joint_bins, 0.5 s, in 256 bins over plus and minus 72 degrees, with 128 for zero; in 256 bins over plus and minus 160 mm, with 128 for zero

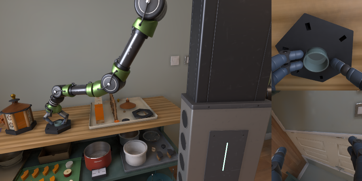R joints 6 -15 138 0 -105 0, 476 -258 247, 84 -8 -54, 53 -5 84, 126, tips 0 -75 146, 12 74 147, -12 74 147. L joints 74 25 60 -11 -47 -151, 248 802 30, 12 0 -99, -9 100 -1, 51, tips 0 35 131, 12 -33 133, -12 -33 132. Torso joints 751. Base. Camera -594 288 487, 96 1 -29, 0 -100 -3

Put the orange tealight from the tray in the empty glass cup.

128 128 128 128 128 128 255 128 128 128 128 128 128 128 128 128 128 127 131 128 125 127 103 128 128 129 128 128 127 128 128 128 128 128 128 128
